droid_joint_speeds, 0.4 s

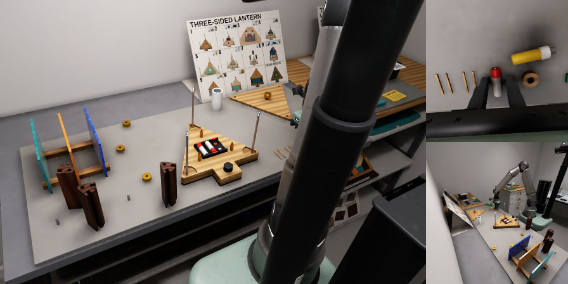R joints 42 18 -4 122 2 41 -48, 327 -298 29, 0 0 -100, 0 -100 0, 28. Torso joints 462. Base. Camera -210 366 660, 66 -40 -63, -48 -88 6

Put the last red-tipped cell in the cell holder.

[0.00, 0.01, 0.00, 0.00, 0.00, 0.00, 0.00, 0.91, 0.000, 0.000, 0.000, 0.000]
